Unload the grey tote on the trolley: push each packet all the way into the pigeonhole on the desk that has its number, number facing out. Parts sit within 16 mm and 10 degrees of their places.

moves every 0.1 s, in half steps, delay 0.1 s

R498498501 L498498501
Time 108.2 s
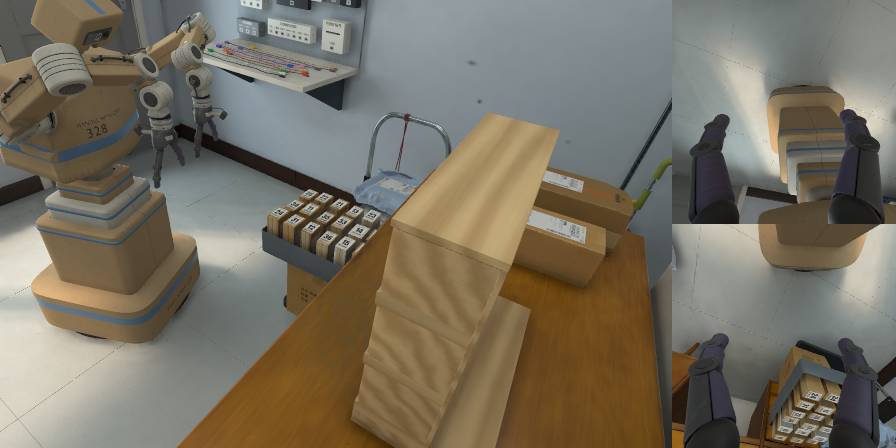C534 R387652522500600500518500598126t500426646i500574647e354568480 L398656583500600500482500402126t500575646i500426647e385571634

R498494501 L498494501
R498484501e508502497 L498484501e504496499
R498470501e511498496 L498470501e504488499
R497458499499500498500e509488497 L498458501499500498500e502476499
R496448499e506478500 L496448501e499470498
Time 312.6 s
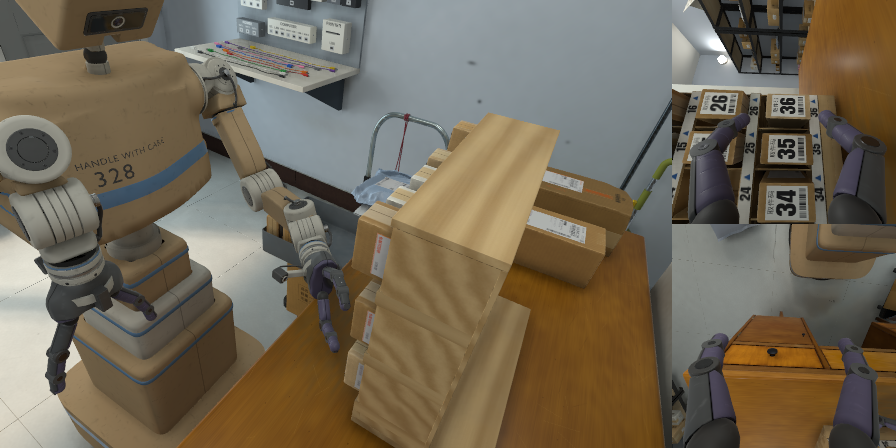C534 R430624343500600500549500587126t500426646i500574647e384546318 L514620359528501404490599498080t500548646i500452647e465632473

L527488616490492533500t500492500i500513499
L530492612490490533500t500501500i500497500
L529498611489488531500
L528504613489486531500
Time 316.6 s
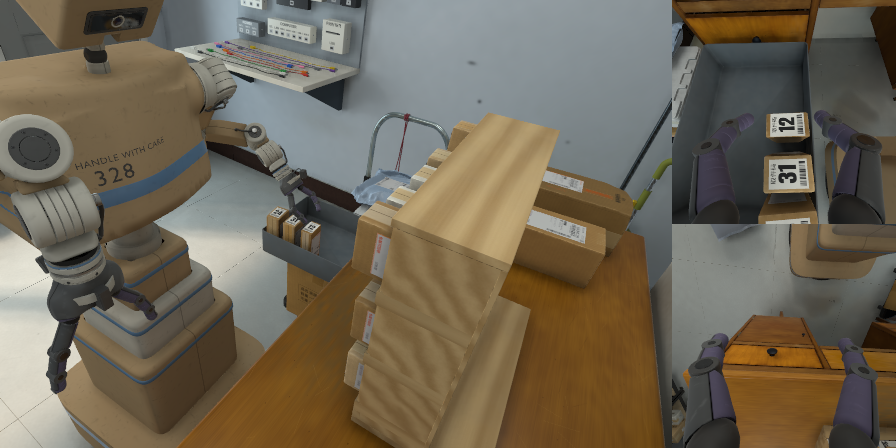C534 R430624343500600500549500587126t500426646i500574647e384546318 L496682522562572468453501412071t500544646i500456647e399624546

hold
hold
L499518498
L501542496
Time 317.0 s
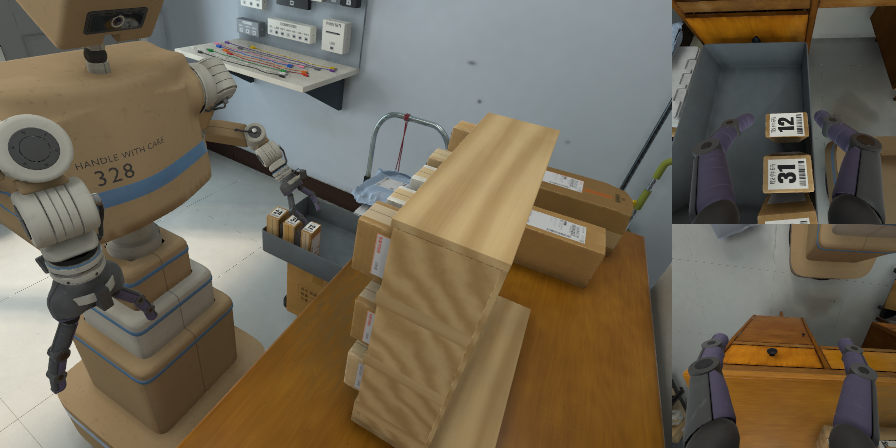C534 R430624343500600500549500587126t500426646i500574647e384546318 L496682522562572468453501412071t500544646i500456647e399624546

L501560496
L499562498
L499552498
L497538499t500494500i500506500
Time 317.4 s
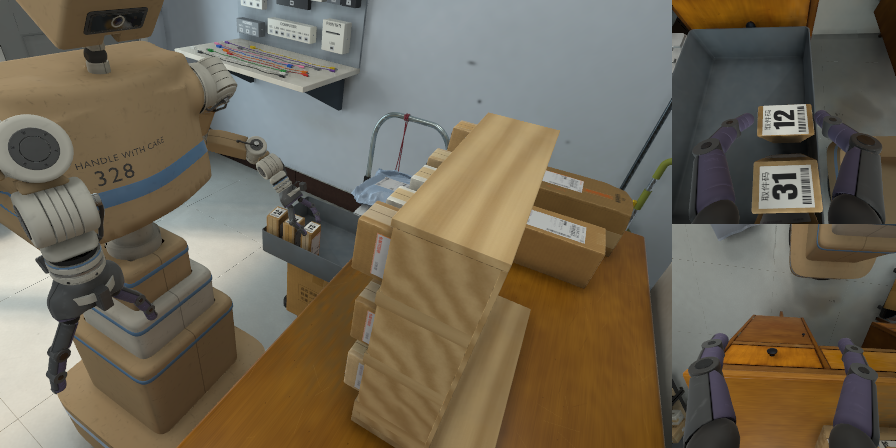C534 R430624343500600500549500587126t500426646i500574647e384546318 L496696521562572468453501412071t500544646i500456647e400629541

L498520501t500488500i500512500
L498508501t500488500i500512500
Lt500495499i500509499
L501498502t500483496i500528494
L501486502t500471492i500544485
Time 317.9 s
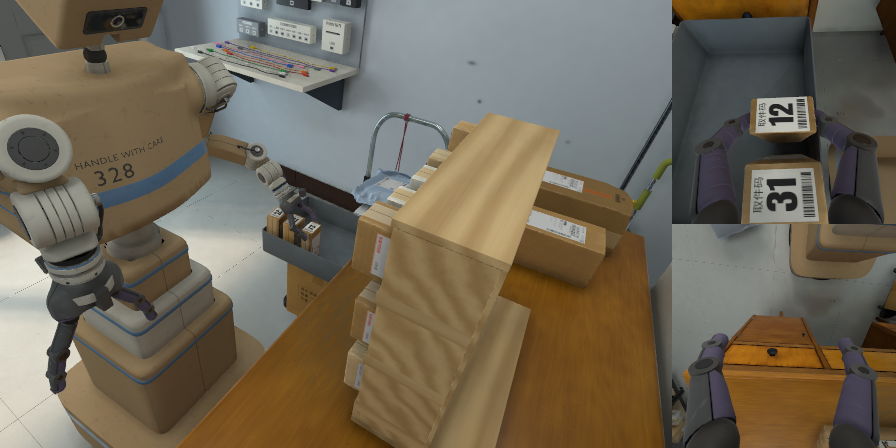C534 R430624343500600500549500587126t500426646i500574647e384546318 L496698521562571468453501412064t500540646i500459647e401630540

L498470501t500468490i500547482
L498446501t500466489i500548481
L498424501i500548482
L500404500t500467490
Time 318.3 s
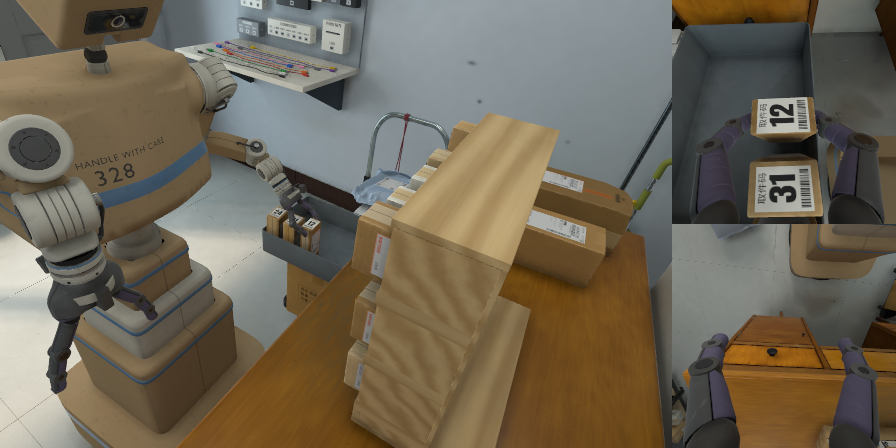C534 R430624343500600500549500587126t500426646i500574647e384546318 L496693521562572468453501412060t500538646i500461646e400629541

L503390501499502498500
L515394501499508492500
L529406499499516485500
L542418494501522477500
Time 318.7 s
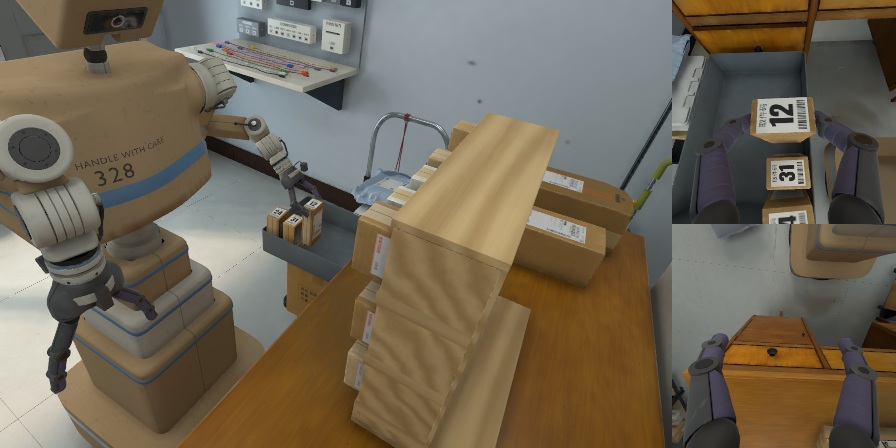C534 R430624343500600500549500587126t500426646i500574647e384546318 L498673522563571467452502412060t500538645i500461646e400621550

L545424491501526472500e530496521
L544428485500526470500
L540428482502526468500
L535432480502526468500
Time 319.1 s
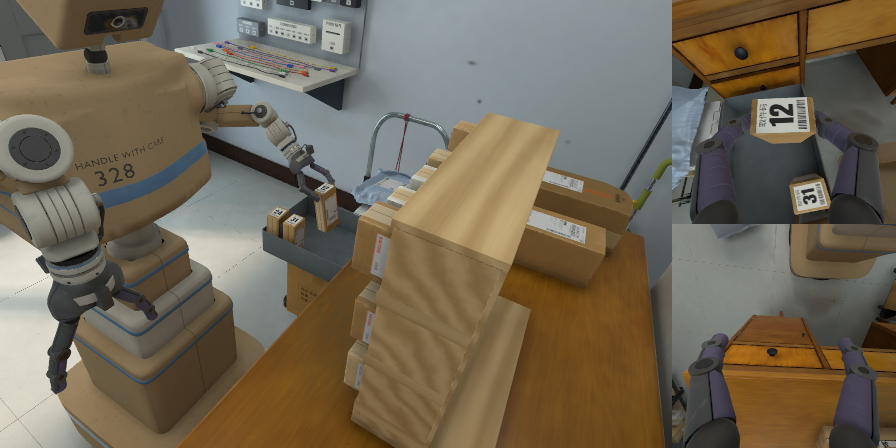C534 R430624343500600500549500587126t500426646i500574647e384546318 L508655519568558455438514423060t500538645i500461646e407619556

L532432476502526468500
L529434473502524468500
L526434470504524467500
L524434464504524467500
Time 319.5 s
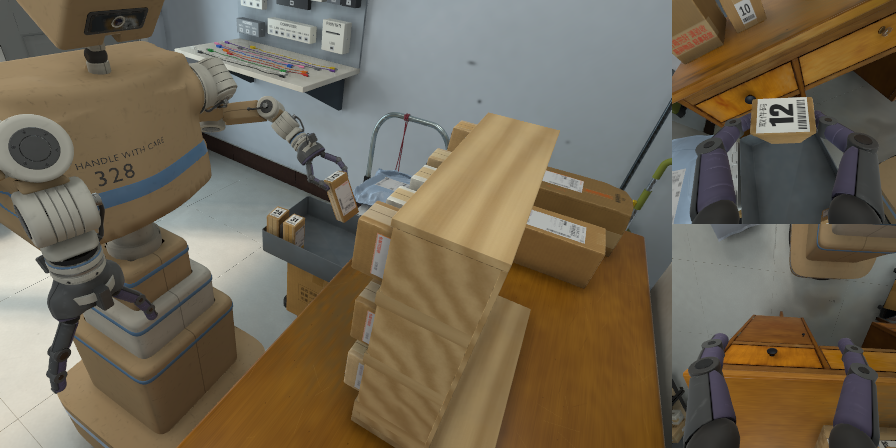C534 R430624343500600500549500587126t500426646i500574647e384546318 L514643514570545445430528434060t500538645i500461646e411619558

L523436461502524468500
L521438457502524468500
L522438452504524467500
L520438447504522467500
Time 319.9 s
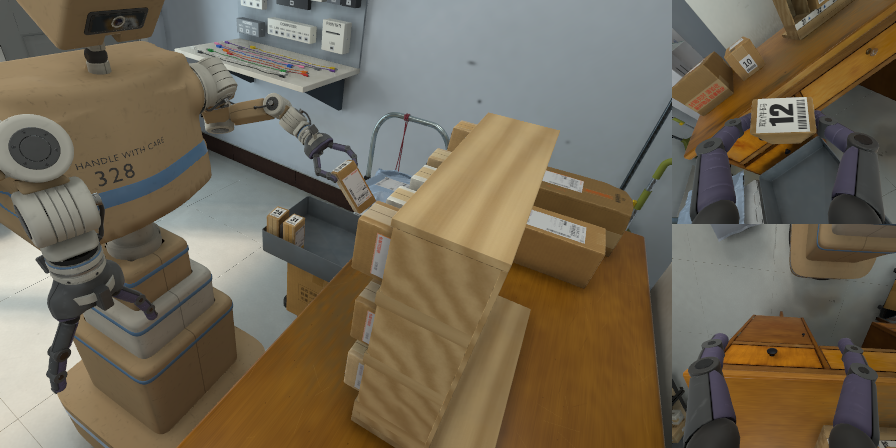C534 R430624343500600500549500587126t500426646i500574647e384546318 L519630506569531434429546447060t500538645i500461646e418620559

L516440442502522468500
L515440438501524466500
L515440432503524465500
L513440426503522465500
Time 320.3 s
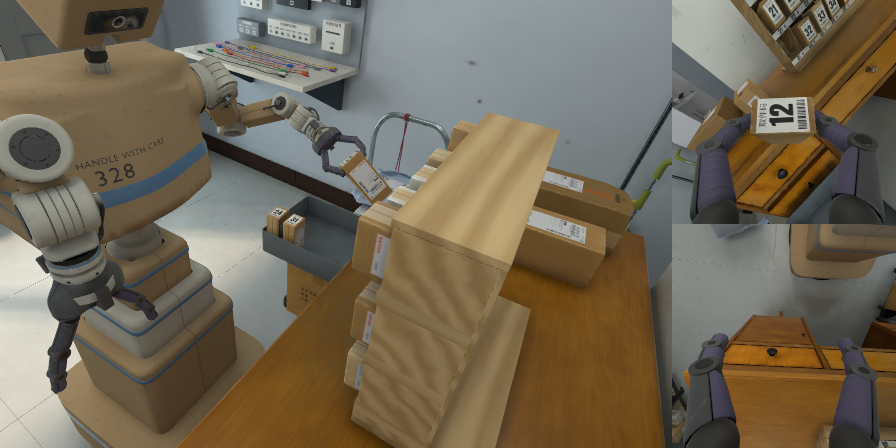C534 R430624343500600500549500587126t500426646i500574647e384546318 L523618494562517424434563460060t500538645i500461646e428622559

L508440423504520467500
L505440420504520467500
L503440415505520465500
L498440412505520465500
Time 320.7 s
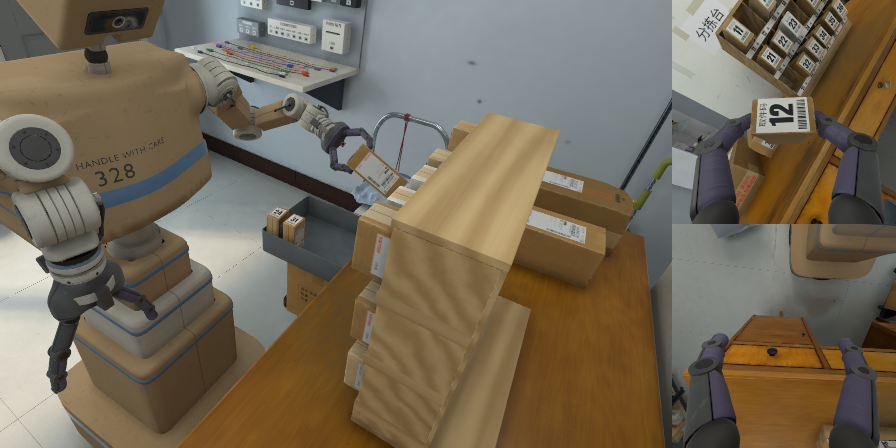C534 R430624343500600500549500587126t500426646i500574647e384546318 L526604475551504414447580472060t500538645i500461646e445622556

L493440411507520466500
L490438408507518466500
L487438405509516465500
L485438406507514466500
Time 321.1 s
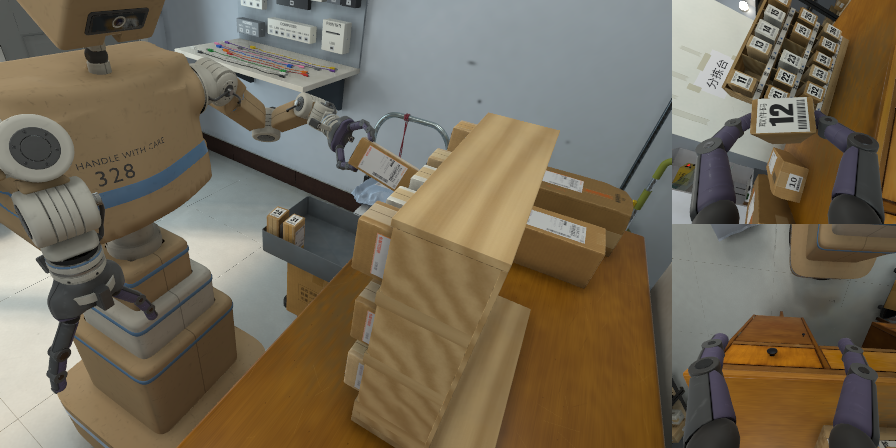C534 R430624343500600500549500587126t500426646i500574647e384546318 L525592456539497408466592483060t500538645i500461646e462619552

L483436406508512468500
L482432409511510471500
L481430412513508475500
L479430419511508477500
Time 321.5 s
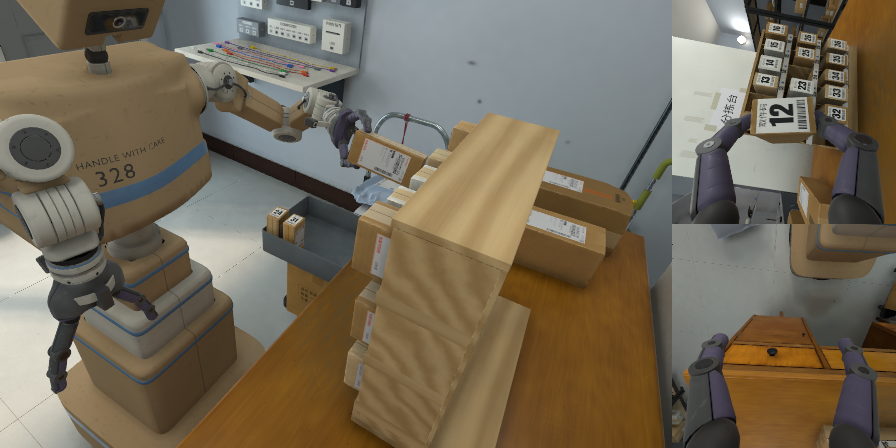C534 R430624343500600500549500587126t500426646i500574647e384546318 L522579437531497405486599492060t500538645i500461646e481612541

L477430425510506480500
L478440442509504484500
L482452460507504489500
L489472479504502494500
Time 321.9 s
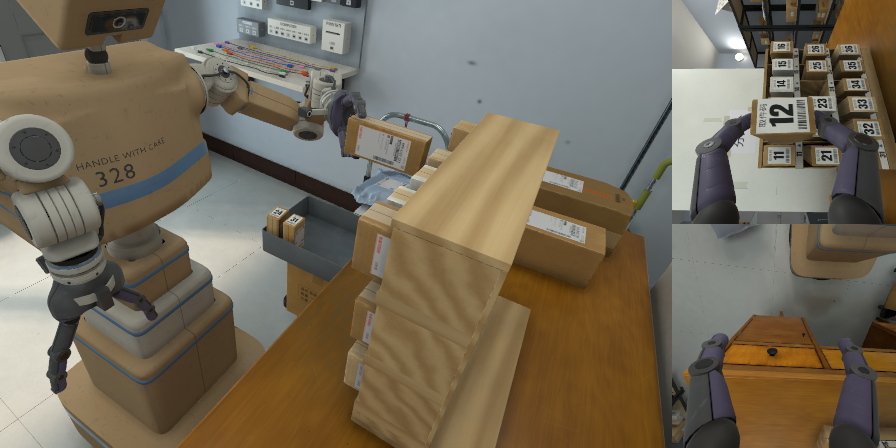C534 R430624343500600500549500587126t500426646i500574647e384546318 L518568424527499404498600499060t500538645i500461646e491605531

hold
hold
hold
L518496492
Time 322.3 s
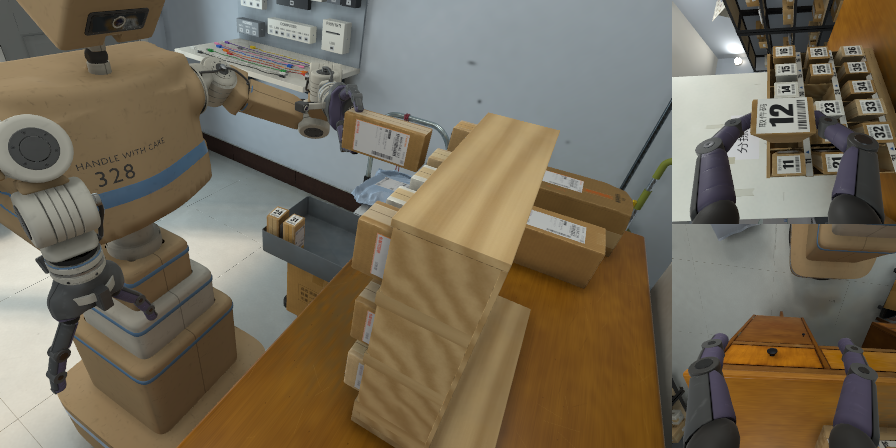C534 R430624343500600500549500587126t500426646i500574647e384546318 L517565421527501404501600501060t500538645i500461646e494602527

L538496481
L552496472497498499500
L557496468
L564496464
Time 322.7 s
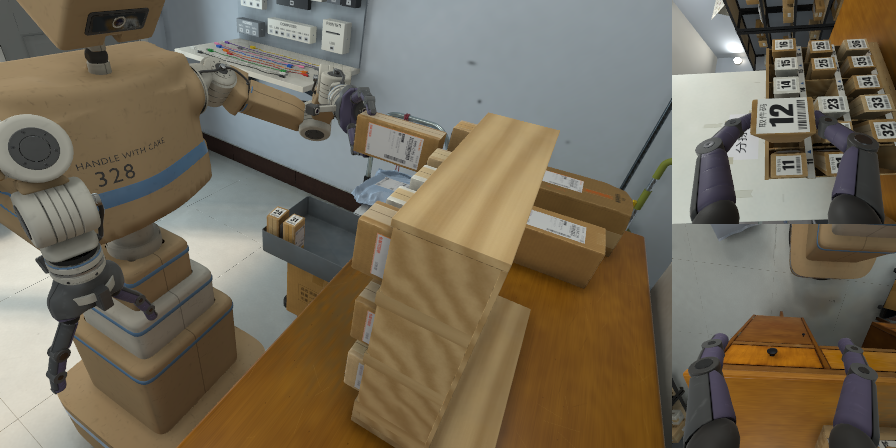C534 R430624343500600500549500587126t500426646i500574647e384546318 L524565417527500404501600500060t500538645i500461646e496602523

L571498459
L576502455
L581506452
L574508456
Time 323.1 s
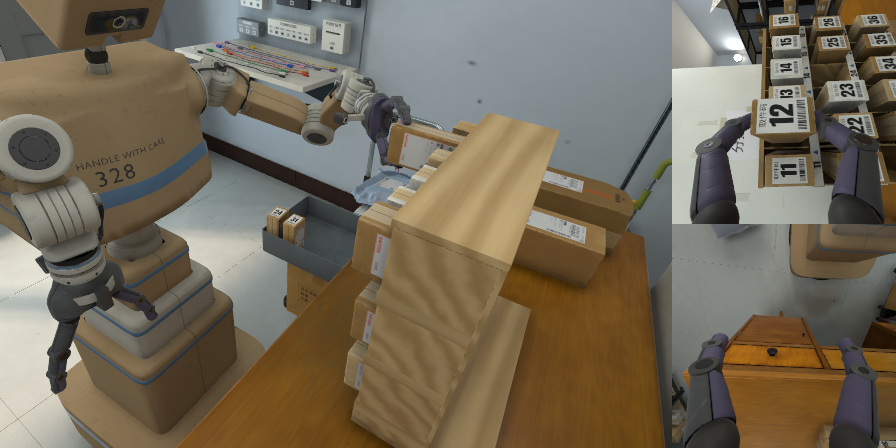C534 R430624343500600500549500587126t500426646i500574647e384546318 L538565409527499404501600500060t500538645i500461646e499600513

L562506464t500475494i500538489
L544502474t500491499i500514499
L530498483t500501500i500499500
L516496492t500503500i500497500
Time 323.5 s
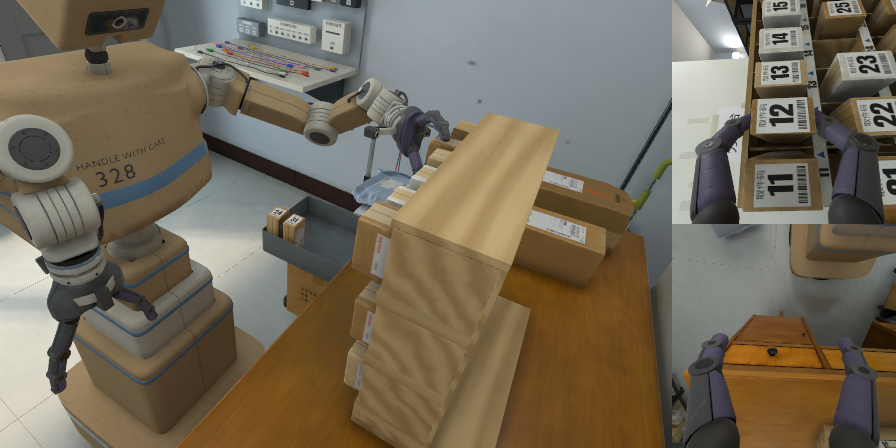C534 R430624343500600500549500587126t500426646i500574647e384546318 L552567400527499404501600500061t500538646i500460646e501595503

L506496498t500504500i500496500
L500496500t500507500i500494500
L496496501t500507500i500495500
L484498510t500504500i500498500
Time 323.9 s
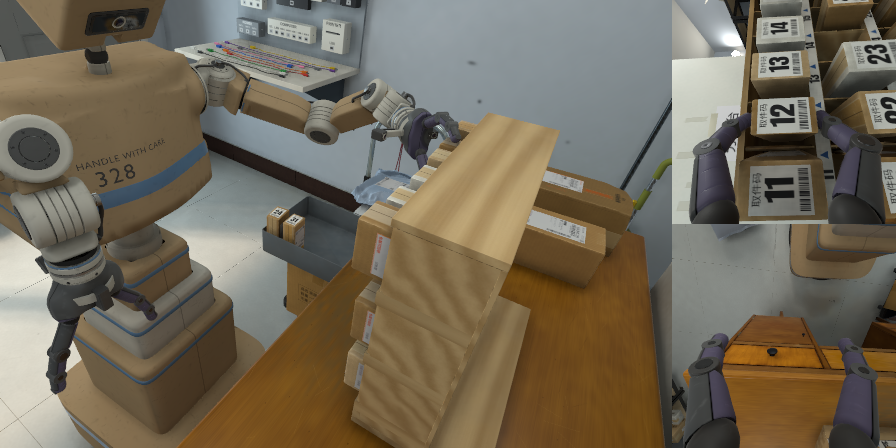C534 R430624343500600500549500587126t500426646i500574647e384546318 L554567399527499404501600500072t500544646i500456647e501594501

L470498518t500501500
L453500535501500502500t500499500
L444502553500500506500
L453514579496496514500
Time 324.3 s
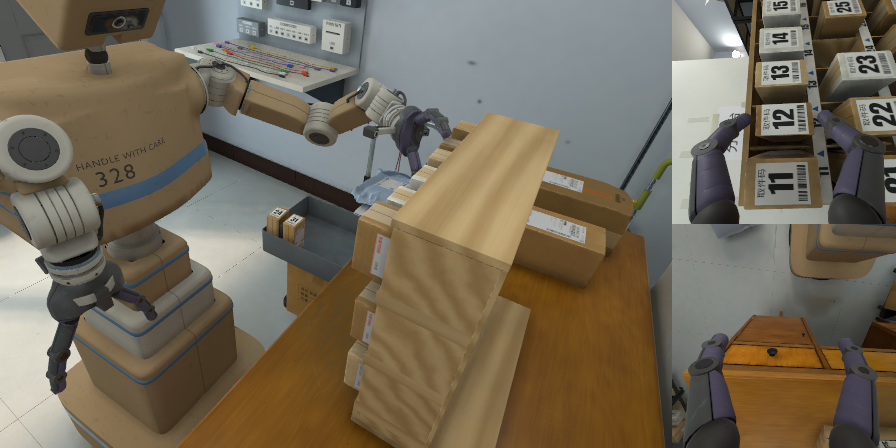C534 R430624343500600500549500587126t500426646i500574647e384546318 L549567403528500404501600500078t500548646i500454647e500597506

L474526598495492523500t500499500i500502500
L491538604493490530500t500495500i500507500
L498546606492488532500t500500501i500501500
L502550605493486534500t500501500i500499500
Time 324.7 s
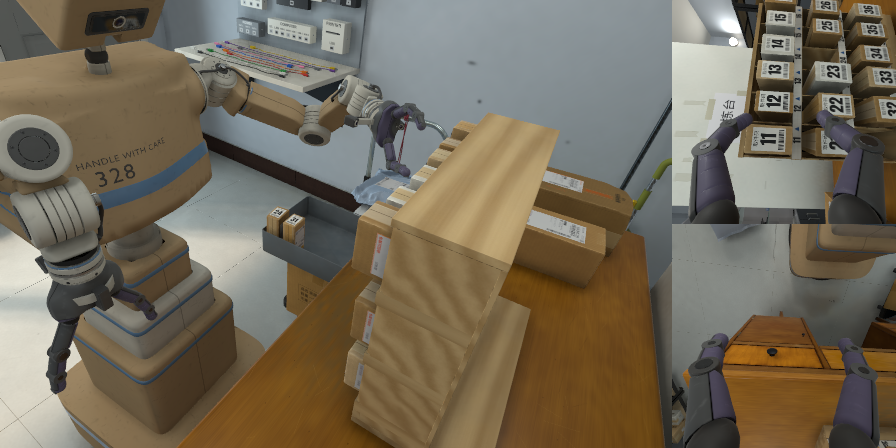C534 R430624343500600500549500587126t500426646i500574647e384546318 L543572421533501406486599497074t500546646i500456647e495605522

L503550602493484536500t500502500
L501550597493484536500
L498552594495484535500
L494552589496484537500
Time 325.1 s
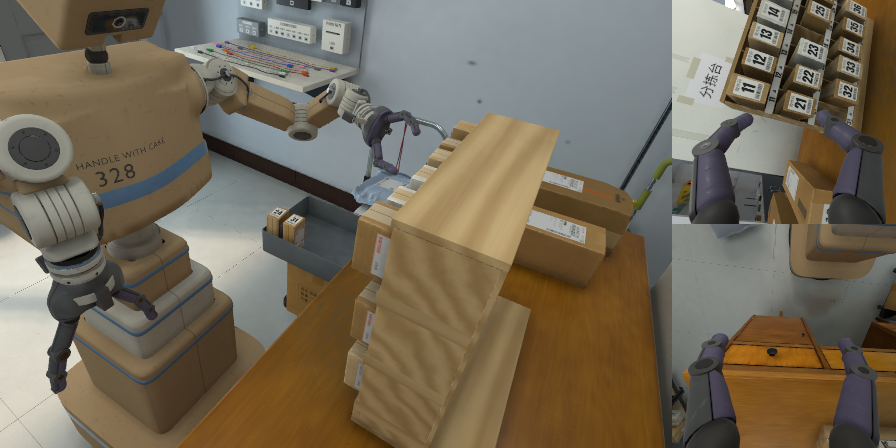C534 R430624343500600500549500587126t500426646i500574647e384546318 L544585445543507410460591488075t500547646i500455647e481610543

L493552585496484537500
L490556584498482537500
L489560580498480537500
L486564578498480537500
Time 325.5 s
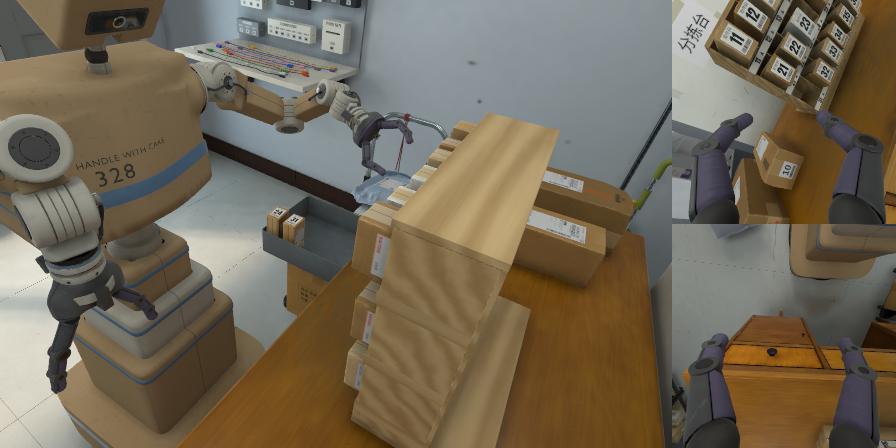C534 R430624343500600500549500587126t500426646i500574647e384546318 L543595460550515415443580481075t500547646i500455647e472611551

L485566579497478535500
L479570581499476534500
L476574580498476532500
L472576579498476532500
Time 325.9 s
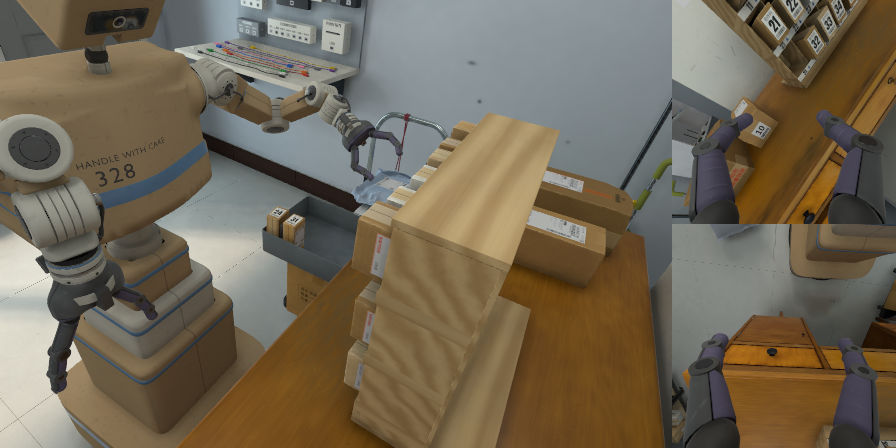C534 R430624343500600500549500587126t500426646i500574647e384546318 L540611479558529424428561468075t500547646i500455647e456616558

L467576577498476530500
L459578577498476530500
L454578575497476528500
L447578569498476526500
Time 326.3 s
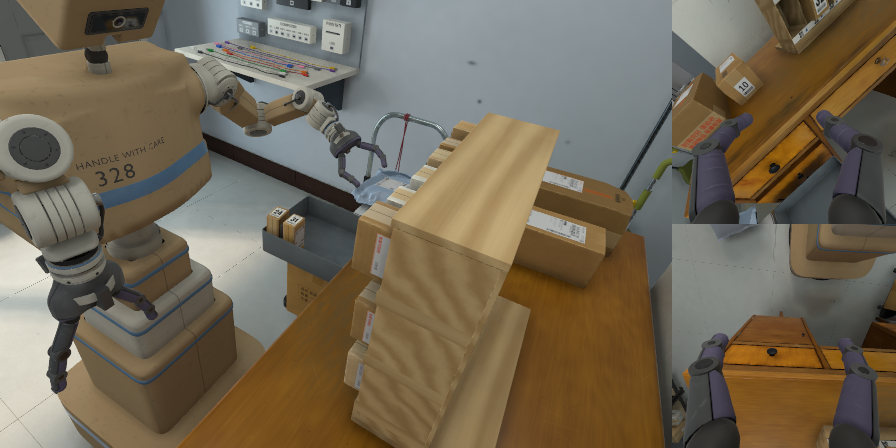C534 R430624343500600500549500587126t500426646i500574647e384546318 L534625493562538432423546456075t500547646i500455647e445620559

L443576564498476524500
L436576562496476525500
L431574557496476525500
L428570554497476522500
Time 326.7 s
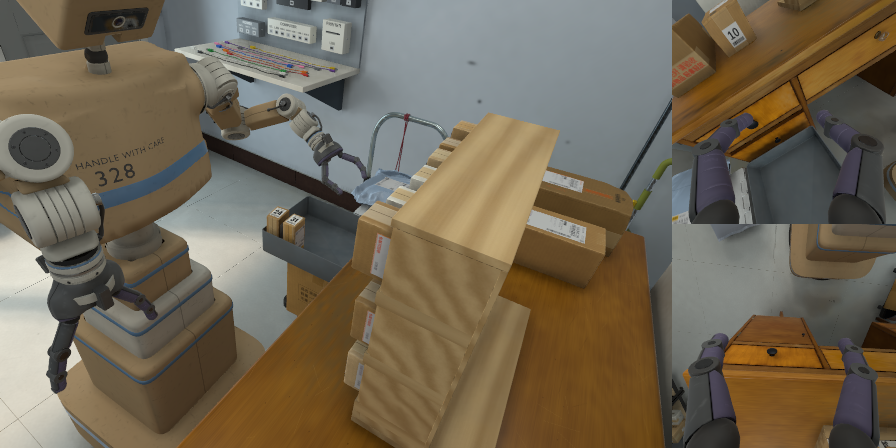C534 R430624343500600500549500587126t500426646i500574647e384546318 L521644508565549442425529441075t500547646i500455647e422624556

L426568550497476522500
L423568547497476522500
L419570548497474522500
L420568544496474520500
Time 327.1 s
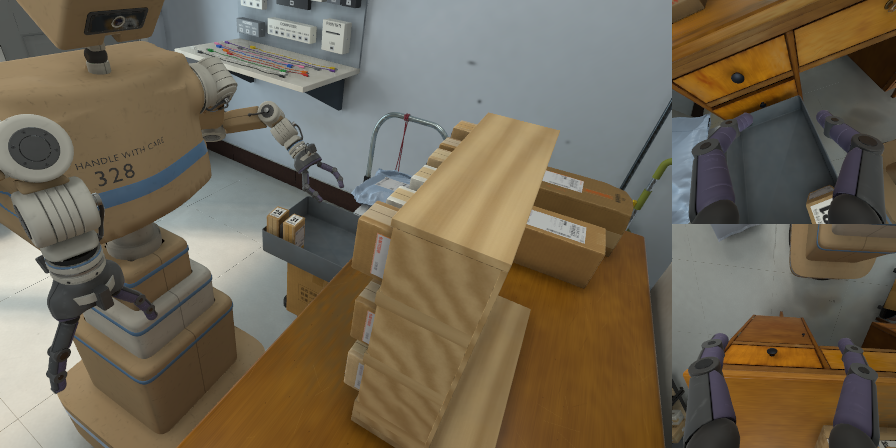C534 R430624343500600500549500587126t500426646i500574647e384546318 L508657518566557451432518429075t500547646i500455647e409624552

L419568540497474522500
L421566535497474522500
L422566531499474522500
L434558524498480518500
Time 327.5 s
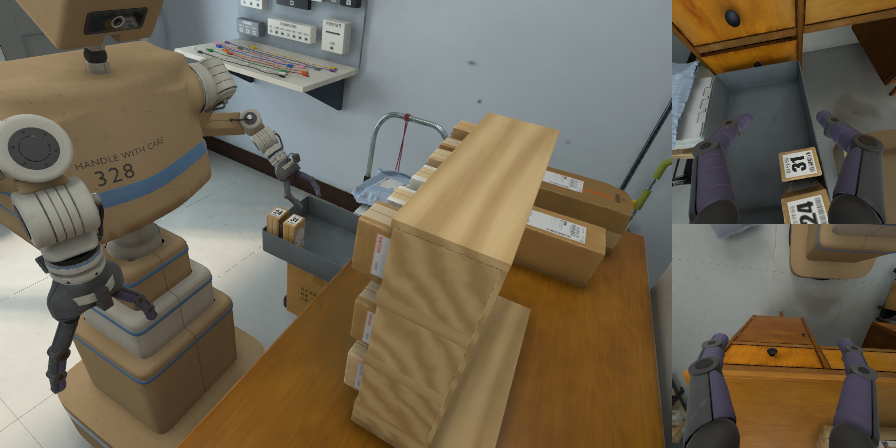C534 R430624343500600500549500587126t500426646i500574647e384546318 L492671526565566462444507417075t500547646i500455647e394623544

L451542517498486513500
L473524509499492509500
L489508504
L496502501
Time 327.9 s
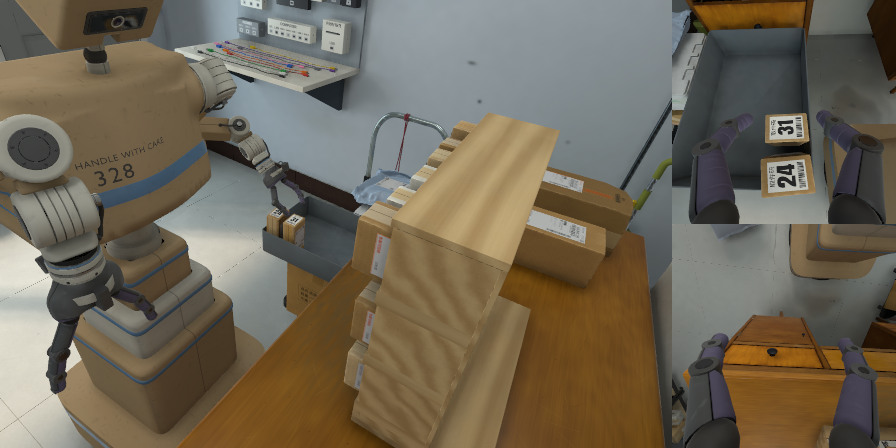C534 R430624343500600500549500587126t500426646i500574647e384546318 L481681530562571468454501411075t500547646i500455647e387622538

hold
hold
hold
L500518500
L502542499
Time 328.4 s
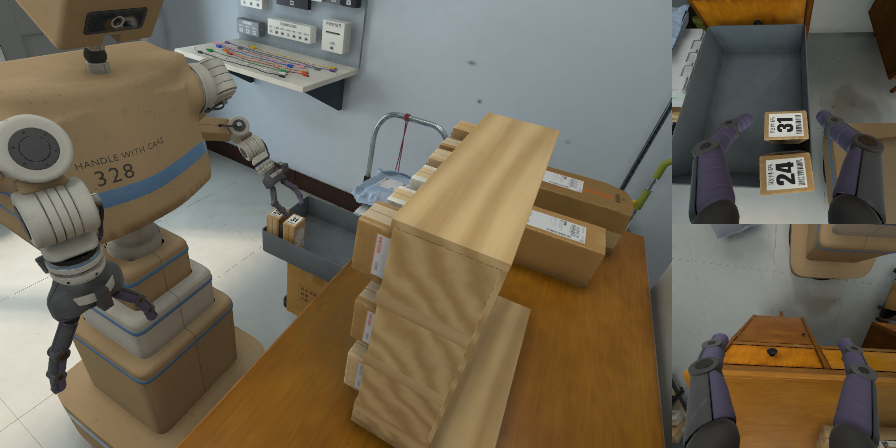C534 R430624343500600500549500587126t500426646i500574647e384546318 L481682530562572468454500411075t500547646i500455647e387622538

L502560499
L500564500
L500556500
L500538500t500494500i500506500
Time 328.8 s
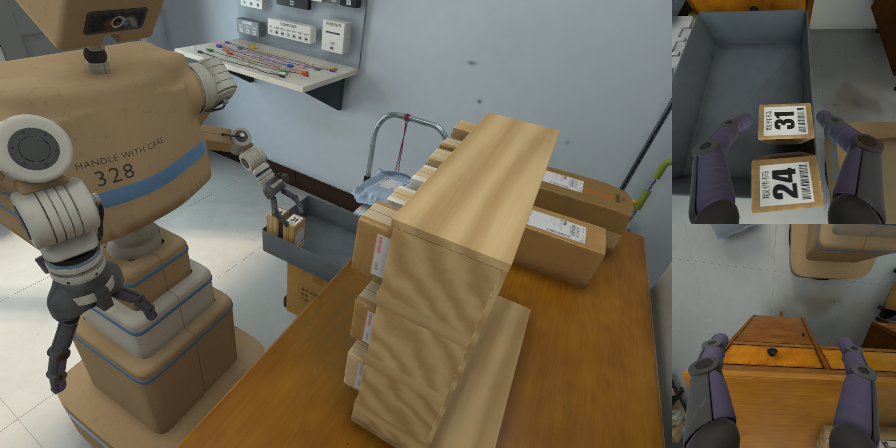C534 R430624343500600500549500587126t500426646i500574647e384546318 L481694530562572468454500411075t500547646i500455647e391627534

L498520501t500488500i500512500
L498508501t500488500i500512500
Lt500499500i500501500
L499498503t500489498i500519497
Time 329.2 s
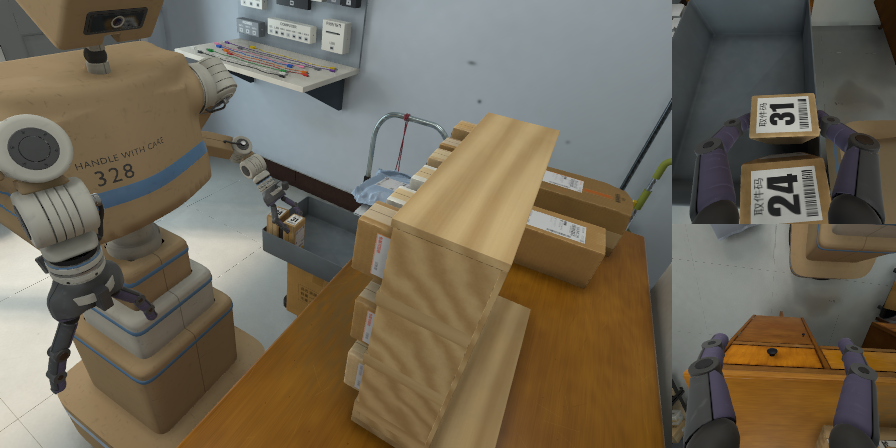C534 R430624343500600500549500587126t500426646i500574647e384546318 L481698530562572468454500411065t500541646i500459647e392628534

L498486501t500476495i500537490
L500470500t500466490i500548482
L500446500t500467491i500546483
L498424501t500465490i500547482
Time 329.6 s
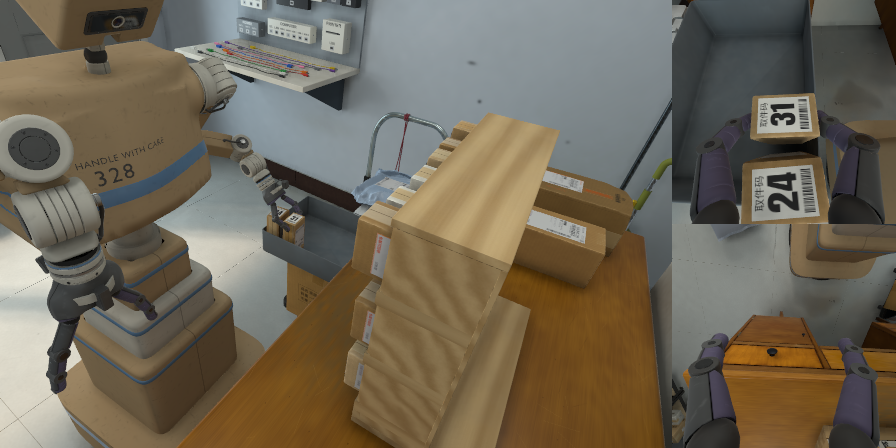C534 R430624343500600500549500587126t500426646i500574647e384546318 L481696530562572468454500411062t500540646i500461646e391627534

L498402501
L500394500499502498500
L512408498501508491500
L524426496503514484500e508488523
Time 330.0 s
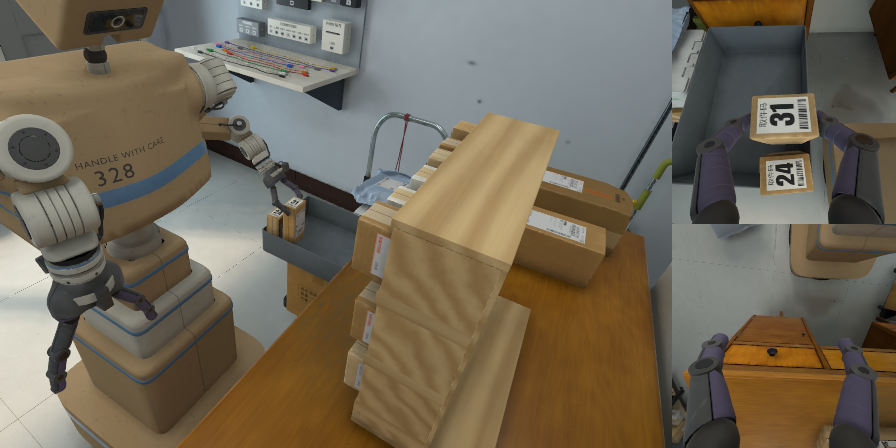C534 R430624343500600500549500587126t500426646i500574647e384546318 L481678530562572468454501411061t500539646i500461646e387620539

L535450490506522479500e518504515
L539468485508526474500e523512511
L540476480510528473500e524514509
L537476479510528473500
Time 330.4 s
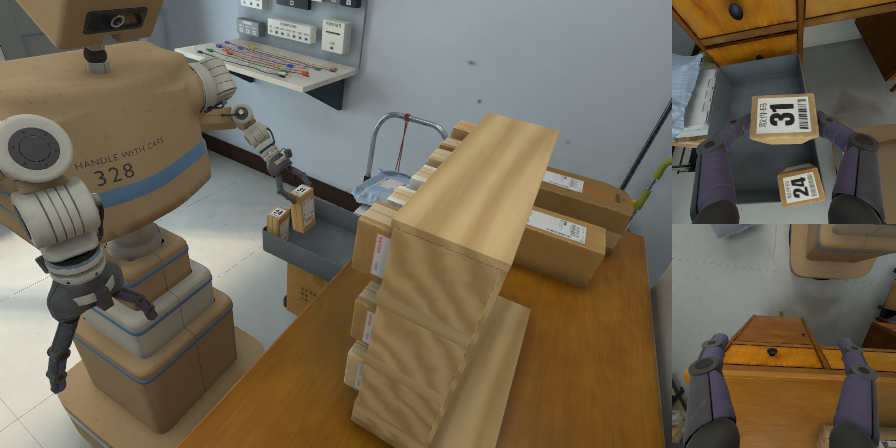C534 R430624343500600500549500587126t500426646i500574647e384546318 L488667528566565463443511419061t500539646i500461646e389619543

L533474478509528471500
L528472478511526471500
L526468476511526471500
L524466477509526471500
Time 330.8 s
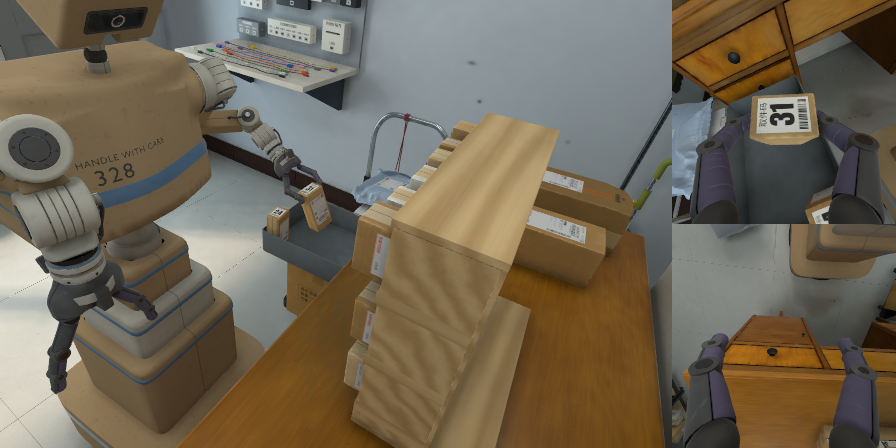C534 R430624343500600500549500587126t500426646i500574647e384546318 L496661522570554453431532435061t500539646i500461646e395622545

L519464476509524471500
L517460475509524470500
L513456475509524470500
L510454473509524470500
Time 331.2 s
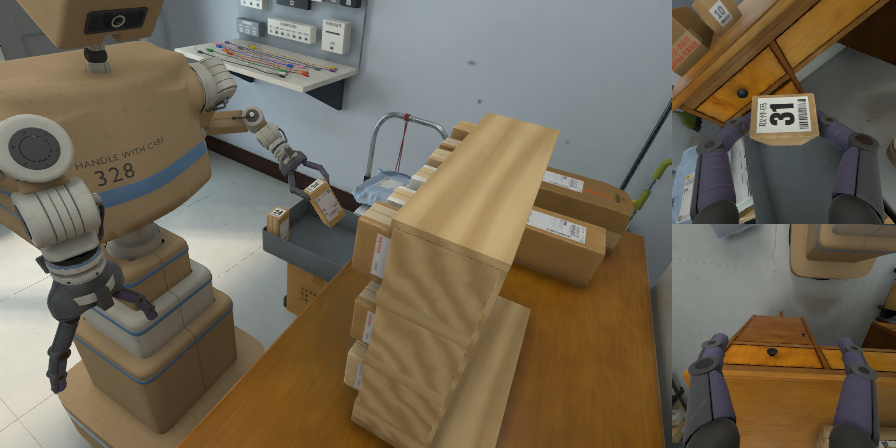C534 R430624343500600500549500587126t500426646i500574647e384546318 L500655518571544445429548448061t500539646i500461646e398623546

L507452470508524468500
L507450466506524468500
L506452462506524468500
L504454456506524468500
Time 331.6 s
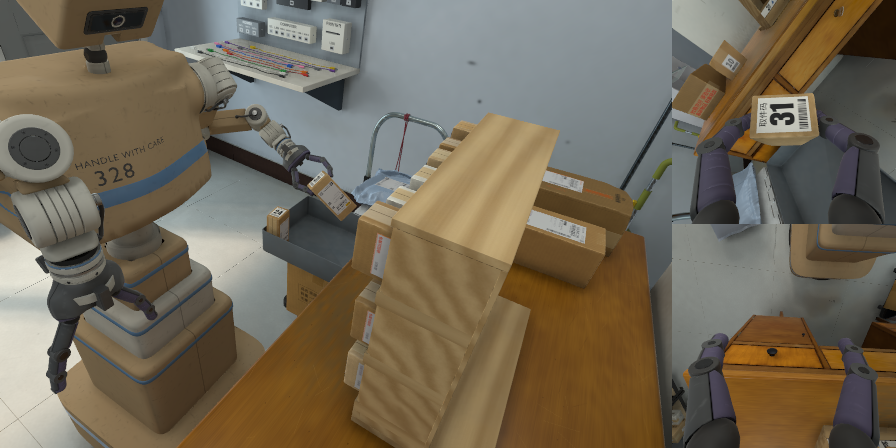C534 R430624343500600500549500587126t500426646i500574647e384546318 L503644510568531434435568465061t500539646i500461646e401624548

L505454452504524469500
L507454445504524469500
L509458438502524468500
L513462432502524468500
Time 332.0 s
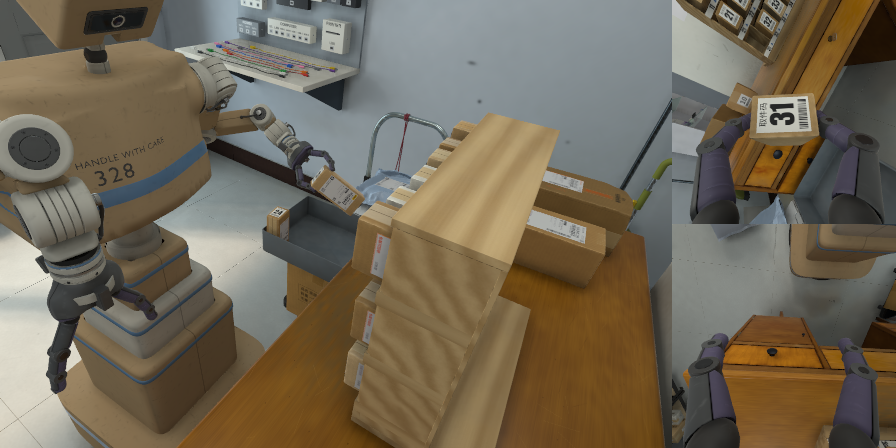C534 R430624343500600500549500587126t500426646i500574647e384546318 L504636501562520425446581477061t500539646i500461646e405625549

L518462422504524467500
L521462413504524467500
L525466407502524470500
L530468401504524469500
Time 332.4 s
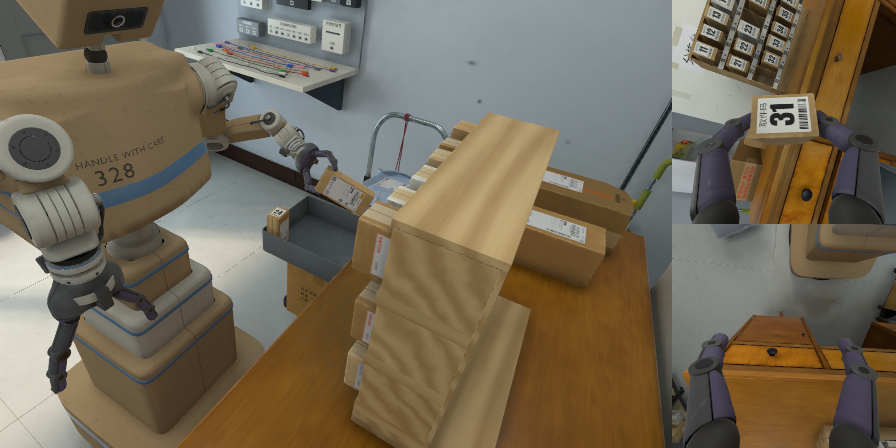C534 R430624343500600500549500587126t500426646i500574647e384546318 L507628485552509415462592487061t500539646i500461646e416630548

L535472397504520469500
L537476397505518471500
L539480396506516475500
L541484397507516477500e600516447
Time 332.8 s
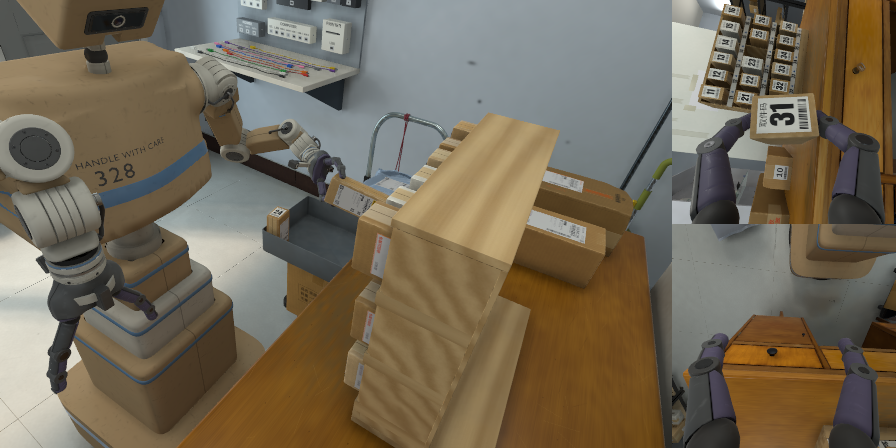C534 R430624343500600500549500587126t500426646i500574647e384546318 L514623464539501408481598493061t500539646i500461646e436635543

L541490402506514479500
L538494407504512482500
L531496424504510486500
L521496444506506492500
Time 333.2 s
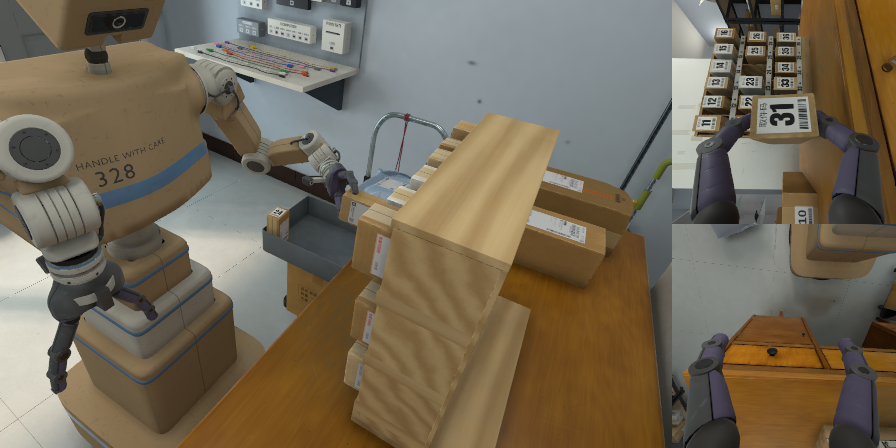C534 R430624343500600500549500587126t500426646i500574647e384546318 L523621441528499404498600498061t500539646i500461646e458637530

L509498471503502497500
hold
L497498499500500500500
hold
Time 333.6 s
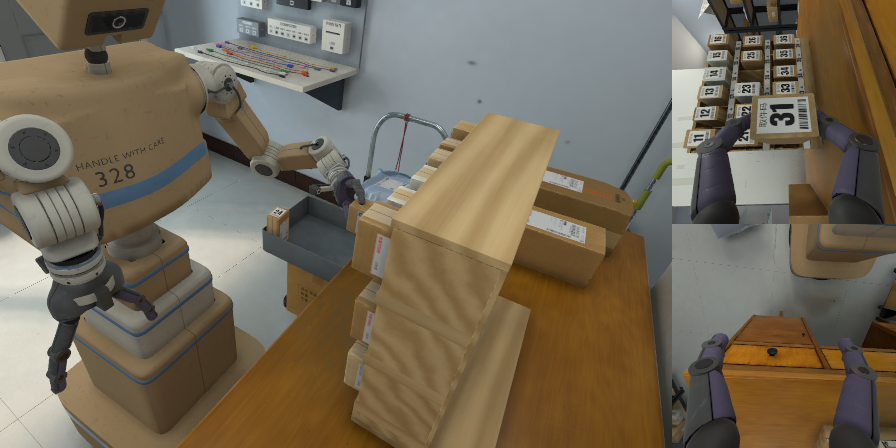C534 R430624343500600500549500587126t500426646i500574647e384546318 L525621435527500404500600500061t500539646i500461646e461637527

L502496499
L518496490
L535494480499500498500
L551494470
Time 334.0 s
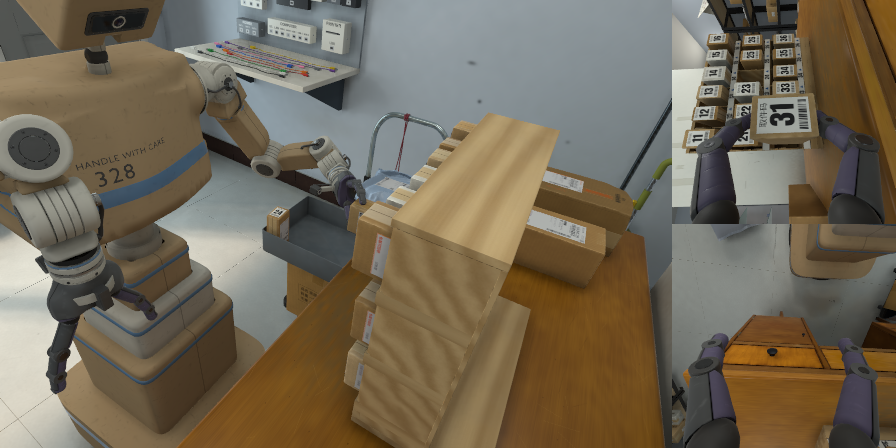C534 R430624343500600500549500587126t500426646i500574647e384546318 L527621434526500404500600500061t500539646i500461646e462636526

L559494467
L565496461
L571496459
L578502455
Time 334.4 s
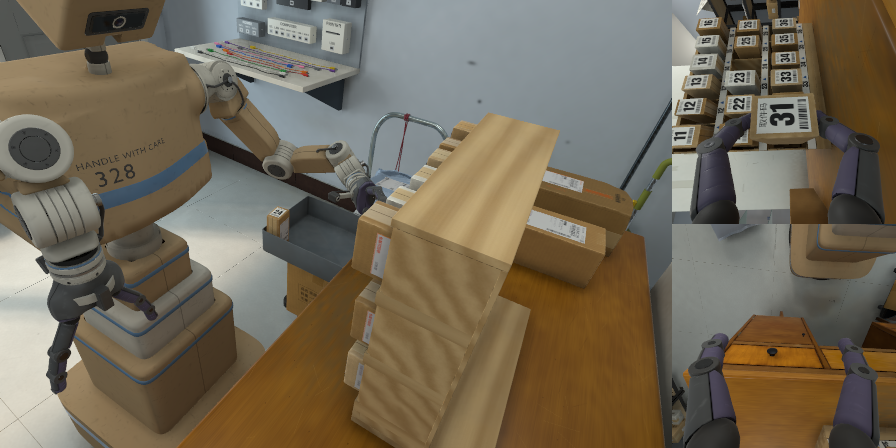C534 R430624343500600500549500587126t500426646i500574647e384546318 L541621426526500403501600500061t500539646i500461646e476630517

L581506453
L574506456
L563504462t500474494i500538489
L547500471t500491499i500514498
